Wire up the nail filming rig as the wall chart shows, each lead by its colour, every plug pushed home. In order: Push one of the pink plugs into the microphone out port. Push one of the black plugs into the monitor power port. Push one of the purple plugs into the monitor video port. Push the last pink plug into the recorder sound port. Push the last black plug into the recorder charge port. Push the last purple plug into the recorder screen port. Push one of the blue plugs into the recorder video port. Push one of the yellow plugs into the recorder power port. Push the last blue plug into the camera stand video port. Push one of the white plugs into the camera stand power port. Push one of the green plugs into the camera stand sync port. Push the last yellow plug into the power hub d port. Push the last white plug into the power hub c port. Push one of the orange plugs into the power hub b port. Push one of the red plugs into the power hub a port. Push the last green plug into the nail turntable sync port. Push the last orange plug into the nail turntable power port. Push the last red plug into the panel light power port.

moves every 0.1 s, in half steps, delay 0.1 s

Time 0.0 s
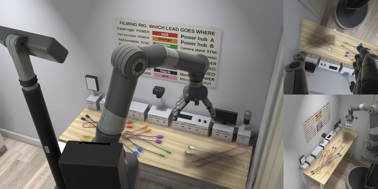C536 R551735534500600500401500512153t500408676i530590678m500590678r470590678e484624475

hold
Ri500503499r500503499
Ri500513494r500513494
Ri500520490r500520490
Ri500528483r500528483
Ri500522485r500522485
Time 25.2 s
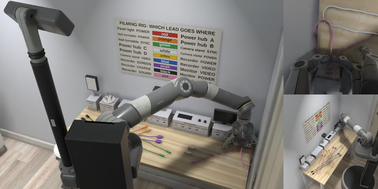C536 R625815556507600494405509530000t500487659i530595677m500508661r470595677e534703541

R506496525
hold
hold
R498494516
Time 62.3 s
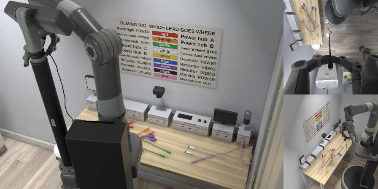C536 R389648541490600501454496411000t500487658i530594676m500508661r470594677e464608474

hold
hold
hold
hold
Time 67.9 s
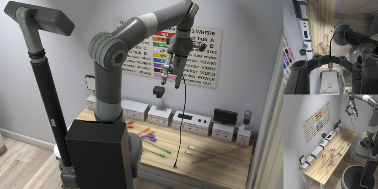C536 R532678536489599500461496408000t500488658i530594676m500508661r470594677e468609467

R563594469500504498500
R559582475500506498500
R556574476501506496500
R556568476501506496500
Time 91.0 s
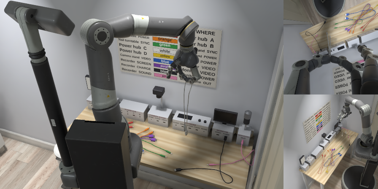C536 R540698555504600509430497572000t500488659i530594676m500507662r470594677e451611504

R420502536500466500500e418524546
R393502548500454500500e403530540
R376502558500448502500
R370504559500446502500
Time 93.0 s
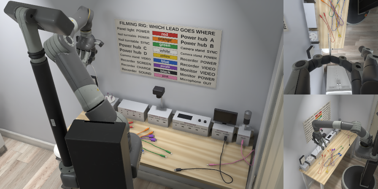C536 R409709623491600499464496407000t500488659i530594676m500507661r470594677e411633525

R452550535502466502500
R470558526502470502500
R489568517502476502500
R509576507502482502500
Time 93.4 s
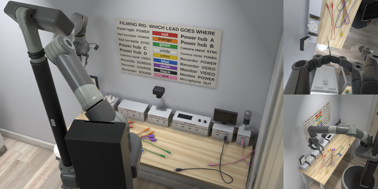C536 R401720628491600497485495401000t500488659i530594676m500507661r470594677e408640532

R529584498502486502500
R546592489502490500500
R564600481502494500500e483520505
R577608473
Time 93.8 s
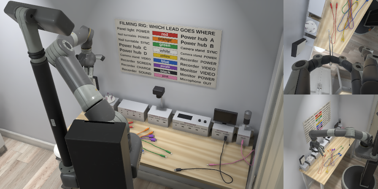C536 R411743626491600496496496400000t500488659i530594676m500507661r470594677e404646535

R585610471
R592608470
R592608470
R590608467
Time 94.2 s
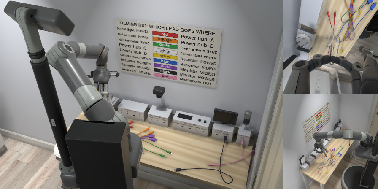C536 R430768620491599496496496400000t500488659i530594676m500507661r470594677e405652541

R592606468
R592604470
R583598470e519550547
R575590473e521552546
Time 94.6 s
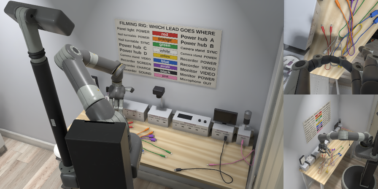C536 R450791613491599496496496400000t500488659i530594676m500507661r470594677e410662552

R568580476
R562570479
R553560482
R543554482
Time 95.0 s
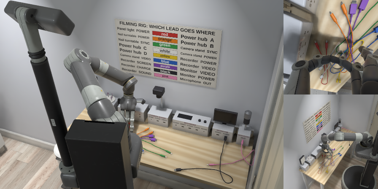C536 R462806608491599496496496400000t500488659i530594676m500507661r470594677e415669559

R537544485
R530534488
R521524493
R513516496
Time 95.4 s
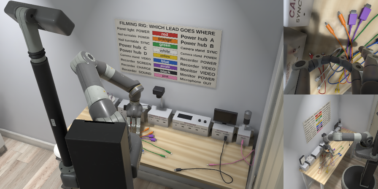C536 R470815605491600497496496400000t500488659i530594676m500507662r470594677e421677565

R507508497t500503497i500505498m500495496r500505497
Rt500496498i500514493m500504497r500516491
Rt500490499i500522487m500512499r500517491
Rt500489500m500514500r500524484
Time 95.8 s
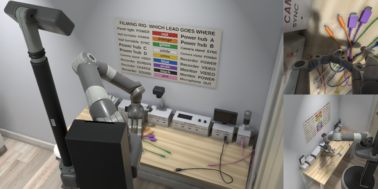C536 R471817605491600497496496400000t500487657i530603672m500508659r470604672e421678566

Ri500514490m500511501r500516489
Ri500509493r500511491
Ri500507495r500505495
hold
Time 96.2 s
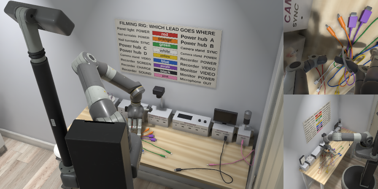C536 R471816605491600497496496400020t500478658i530620660m500521660r470622659e421678566

Ri500503498r500504496
Rr500503497
R502492500i500501499r500503497
R502480500r500503497
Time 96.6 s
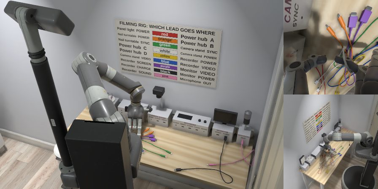C536 R471816605491600497496496400021t500477658i530624657m500521660r470620661e421677566

R500464500r500503497
R500450500r500503497
R500452500e488472484
R500466500r500506494
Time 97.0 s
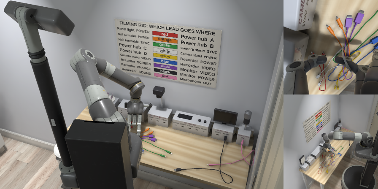C536 R471806605491600497496497400021t500477658i530625657m500521660r470617663e420671563

R500484500
R500494500
R500496500
hold
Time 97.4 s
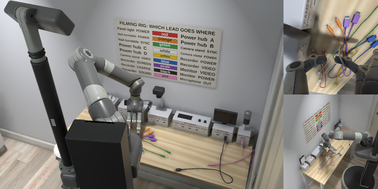C536 R471804605491600497496496400021t500477658i530625657m500521660r470619662e419670562

hold
R493500503
R487498506500502500500
R474496512500506500500
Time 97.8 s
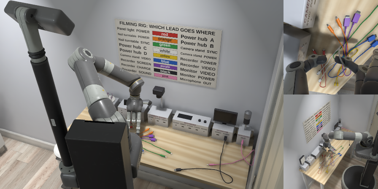C536 R470804606491600497495496400021t500477658i530625657m500521660r470619662e419669561

R463494519500508500500
R454492525500510500500
R447492528500510500500
R443492528500510500500
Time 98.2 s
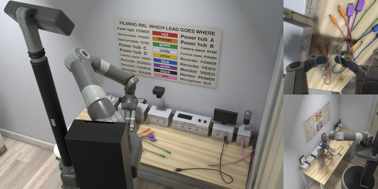C536 R462802610491600497489496401021t500477658i530625657m500521660r470619662e416669560

R445492528500510500500
R450492525500510500500
R458494520500508500500t500496500m500504500
R472496514500506500500t500488500m500512500
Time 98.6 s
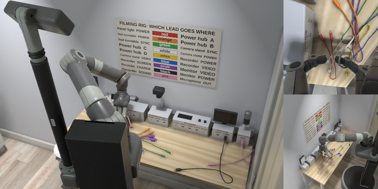C536 R449801616491600498480496402022t500476658i530625657m500522660r470619662e410669556

R482498509t500484506m500520511
Rt500479516m500518515
Rt500482517
Rm500509508
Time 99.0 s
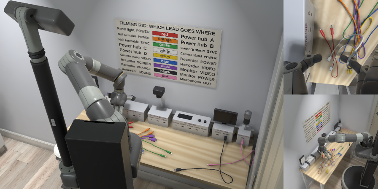C536 R447800618491600498479496402060t500459668i530625657m500542672r470619662e409669556

R500498500m500505504
R500490500
R500480500500502500500
R500476500
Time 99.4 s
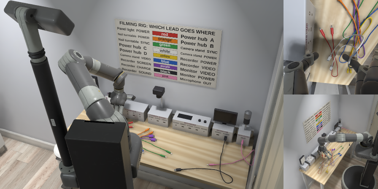C536 R447799618491600498479496402076t500449677i530625657m500548678r470619662e409668556

R500480500
R500488500
hold
hold
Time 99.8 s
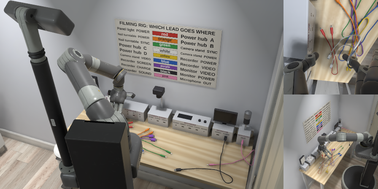C536 R447795618491600498478496402075t500450676i530625657m500548678r470619662e409666554

hold
hold
R498494502t500504495m500496496
R491490503500498500500t500509489m500488484
R485482506500496500500t500512484m500487483
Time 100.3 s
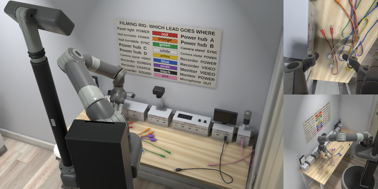C536 R447795618491600498478496402073t500451675i530625657m500547677r470619662e409666554

R480476509500496500500t500510487m500494492
R472466512500496500500t500504498i500497502m500499502r500505496
R464460513500494500500t500496503i500500501m500498498r500506495
R457450518500492500500t500497500i500501499e485484477
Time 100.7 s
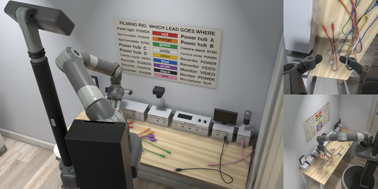C536 R442790620491600498481496402049t500464661i530624657m500536664r470619662e408663552

R452444521500492500500t500500495m500498495e485484477
R444434524500490500500t500503495m500503500
R437428525500488500500t500503497i500499501m500497498r500499500
R431420528500488500500i500501500m500500499r500500499
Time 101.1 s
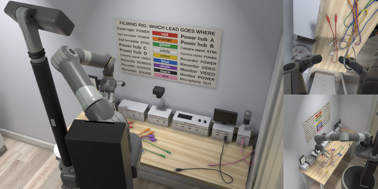C536 R429775625491600498489497401047t500464658i530625657m500534661r470624657e405657545

R429412529500486500500t500500502i500499501m500496498r500500499
R427408529500484502500t500501500i500499500m500501500r500502498
R427406529500482502500i500499500r500501499
R427406529498482500500t500501499r500501500
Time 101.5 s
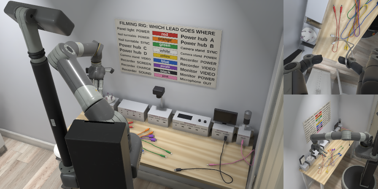C536 R413755631491600497500497400044t500464659i530621660m500532659r470624657e405652542

R426402531498482500500i500503497
R429402529500480502500i500503497
R431404530500480502500i500503497
R433416526500480502500i500503497m500500501
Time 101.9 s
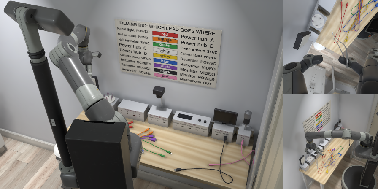C536 R397733638492600495515496401045t500465658i530618663m500533660r470625657e409652544

R439432525500480502500i500503497
R446452524500482502500m500500501
R452468521500484502500i500505496
R459492518500486502500
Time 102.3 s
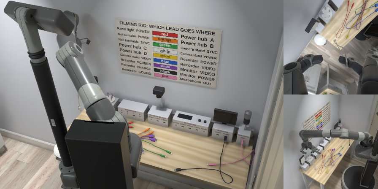C536 R385720643493600494528497404045t500465658i530616665m500533661r470625657e412657551

R465510515500490502500
R478532509500492502500i500505496m500500499
R489550504500494502500i500504496
R502568498500496502500
